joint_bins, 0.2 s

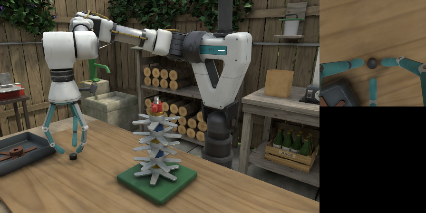R joints 112 36 -108 104 102 -79 17, 606 -134 51, 0 0 -100, 68 73 0, 40, tips 0 -26 199, 23 13 199, -22 14 200. Torso joints 289. Base. Camera 873 512 376, -67 -68 -29, -71 70 -1

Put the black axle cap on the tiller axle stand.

122 128 125 128 123 133 128 59 128 128 128 128 128 128 128 128 128 131 128 128 128
